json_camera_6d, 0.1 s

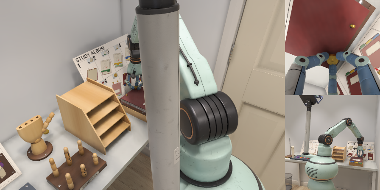R -34 -47 1174, -1 81 59, -78 -37 50, 20, tips 0 -17 147, 15 8 146, -17 10 146. Base. Camera 1482, 1 -81 -59
{"arm": {"position": [-0.034, -0.047, 1.174], "rotation": [-0.620, 0.453, -0.641, -0.785, -0.371, 0.496], "gripper": 0.020, "thumb": [0.000, -0.017, 0.147], "index": [0.015, 0.008, 0.146], "middle": [-0.017, 0.010, 0.146]}, "base": [0.000, 0.000, 0.000]}

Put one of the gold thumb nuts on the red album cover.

{"arm": {"position": [-0.035, -0.047, 1.174], "rotation": [-0.919, 0.220, -0.327, -0.394, -0.549, 0.737], "gripper": 0.006, "thumb": [0.000, -0.008, 0.143], "index": [0.005, 0.003, 0.141], "middle": [-0.007, 0.003, 0.141]}, "base": [0.000, 0.000, 0.000]}
